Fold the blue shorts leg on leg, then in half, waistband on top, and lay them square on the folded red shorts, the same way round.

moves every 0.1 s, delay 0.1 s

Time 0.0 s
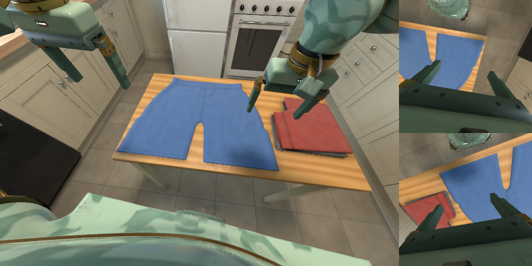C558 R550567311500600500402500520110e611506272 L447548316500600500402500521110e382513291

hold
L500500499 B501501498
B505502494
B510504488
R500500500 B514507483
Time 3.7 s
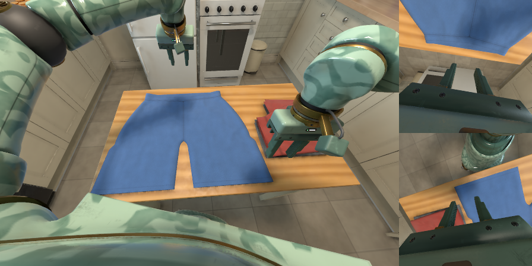C558 R554581286500598481400500500042e619514268 L487575380499595531400499500042e428528321

R504514494496497500500 L526522515507496500500
R504515495496497500500 L526522512507496499500
R504515496497497500500 L526523509507497499500
R504516497497497500500 L526523506507498499500
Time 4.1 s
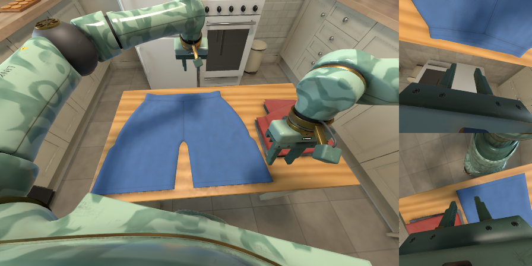C558 R555588284502597475400500495042e619517269 L498584386497592540400499495042e439534323

R504518498496498500500 L526524504507498500500
R505521498496499500500 L527527502507499500500
R506524498496500500500 L528529502507500500500
R507528499496500499500 L528531502507501500500
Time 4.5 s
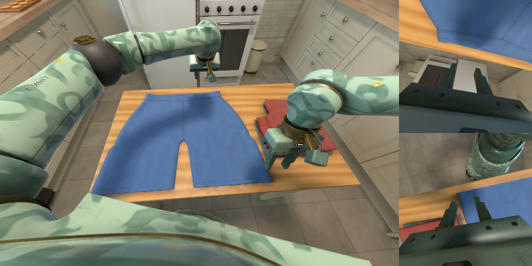C558 R558597283502595469400500493042e619523270 L509596387496588548400500493042e450541322

R507531500496500499500 L528533501507500500500
R507532501496500500500 L528534501507500500500
R506530501496500500500 L527532501507501501500
R504519501 L518519500
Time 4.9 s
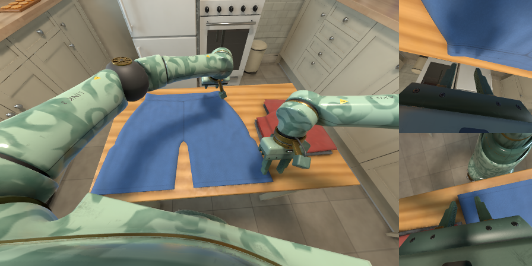C558 R560610284503593463400500493042e618530273 L521610388496583556400500493042e464550318

L507506499502500500500
hold
hold
hold
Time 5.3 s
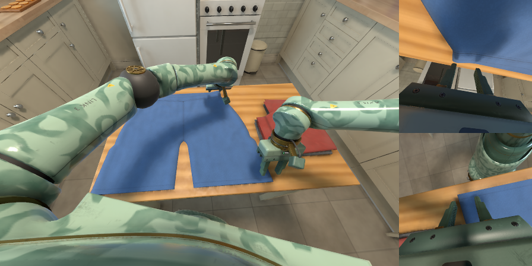C558 R561612284503593463400500493042e617531273 L523612388496582557400500493042e466551317

hold
R500500499 L499500500
R499502498 L500502500
R498505498 L500504500
R497505498 L500505500
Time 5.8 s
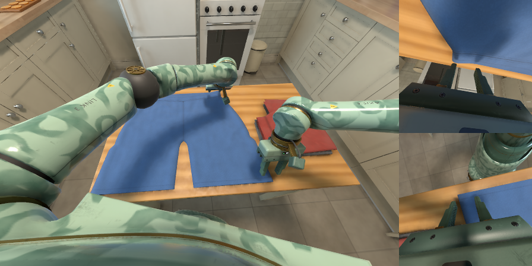C558 R561613284503593463400500493042e617532273 L523613388496582557400500493042e467552316

R497504498 L500504500
R497504498 L501504500
R498505498 L500504501
R498505498 L500504501501500500500
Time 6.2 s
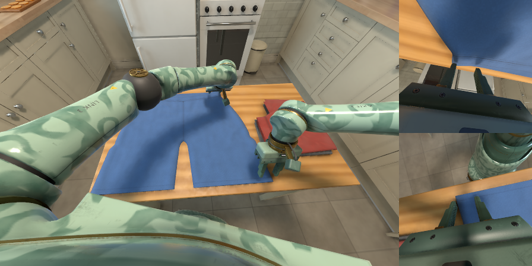C558 R559615283503593463400500493042e616533274 L523615388496582557400500493042e468553316

R498505498500501500500 L500504500
R498505499 L500504499
R499505499 L500505500
R499505499 L500505500
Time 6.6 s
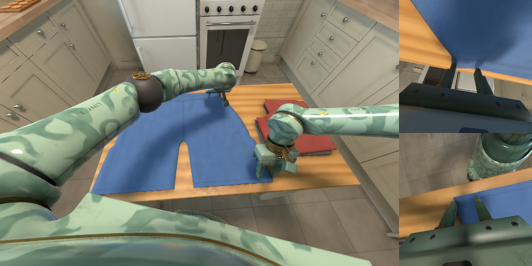C558 R559618283502593463400500494042e616535275 L523617389496582558400500493042e469554315

R500505499 L500505499
R500505500 L500505499
R500505500 L500505500
R500505500 L500504500
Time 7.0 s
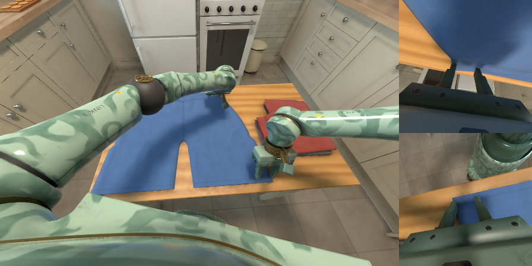C558 R559620283502593463400500494042e616536275 L523620389496582558400500493042e470556314

R500504500 L500504499
R500499500 L500499500
L500499500
hold
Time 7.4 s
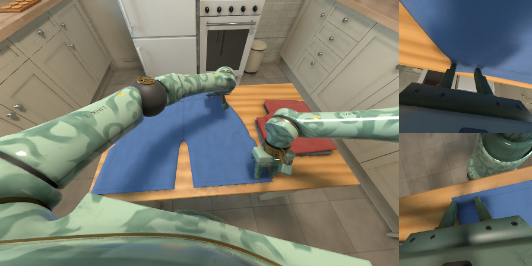C558 R559621283502593463400500494042e616537275 L523620389496582558400500493042e470556314

hold
R499499499
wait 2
R500501499 L499501500
R500502499
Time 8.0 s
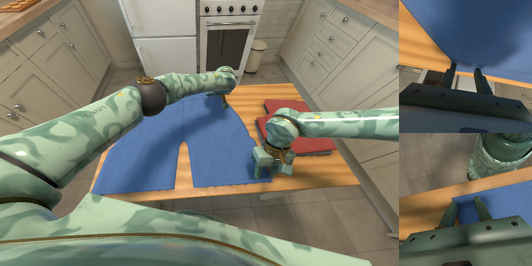C558 R559621283502593463400500494042e616537275 L523620389496582558400500493042e470556314

R500503499 L500502500
R500503498 L500502501
R500503498
hold
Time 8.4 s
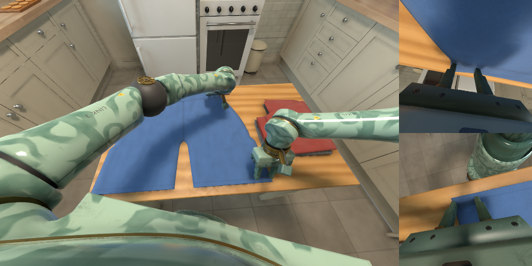C558 R559621283502593463400500494042e616537275 L523620389496582558400500493042e471556314

L499503501
hold
R501502499
L500502501
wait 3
R500502499499500500497 L499503501500500500497
hold
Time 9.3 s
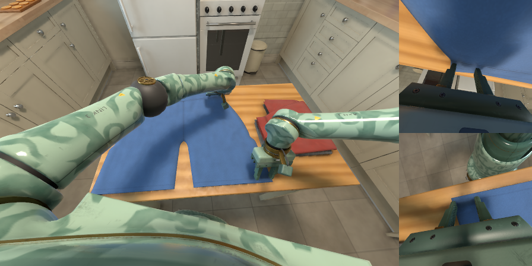C558 R559621283502593463400500494040e616537275 L523620389496582558400500493042e471556314

R501503499500500499497 L499502500500500500497
hold
R501502499500499500497 L499503501499500500497
hold
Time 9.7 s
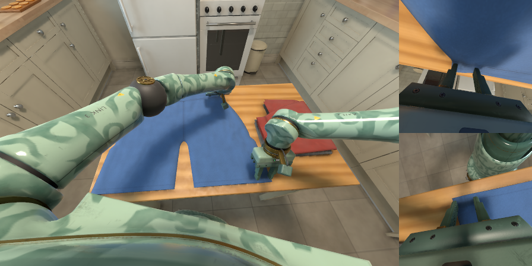C558 R559621283502593463400500494034e616537275 L523620389497582558400501493035e471556314

R501502499499500499497 L500503501500500501497
hold
R501503499500500500497 L499503500500500500497
R501503499500500500500
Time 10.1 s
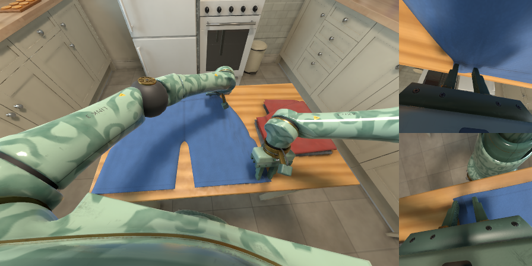C558 R559621283502593462400500493029e616537275 L523620389496582558400500493030e471556314

R501503499500500500497 L499503500500500500497
hold
R501502499500500499497 L499504501499500500497
hold
